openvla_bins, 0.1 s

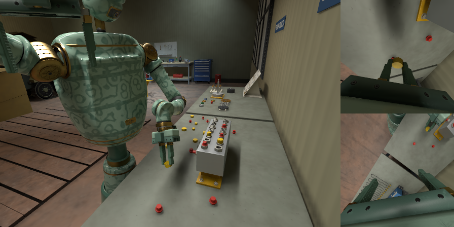R -201 -89 301, 4 94 34, 88 -20 43, 110. L -11 188 679, 9 98 -18, 76 -19 -63, 27. Base. Camera 1395, -4 -94 -34

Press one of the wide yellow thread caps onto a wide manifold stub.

128 128 128 128 128 128 255 135 123 140 121 130 116 0 128 128 128
